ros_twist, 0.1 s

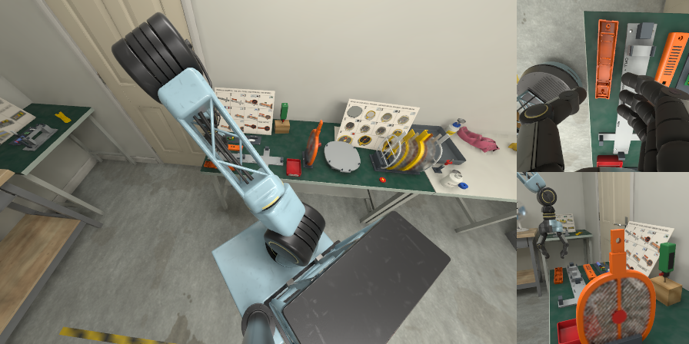R 682 -12 137, 0 -1 -100, 75 -66 1, 53, tips 0 -39 176, 30 38 178, 0 37 178, -30 37 178. Camera 0 164 912, 47 -32 -82, -55 -83 0

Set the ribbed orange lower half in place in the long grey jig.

twist: {linear: {x: 0.020, y: 0.010, z: -0.142}, angular: {x: 0.00, y: 0.00, z: -0.09}}
gripper: {position: 0.054}
thumb: {thumb_x: 0.000, thumb_y: 0.000, thumb_z: 0.000}
index: {index_x: 0.000, index_y: 0.000, index_z: 0.000}
middle: {middle_x: 0.000, middle_y: 0.000, middle_z: 0.000}
ring: {ring_x: 0.000, ring_y: 0.000, ring_z: 0.000}
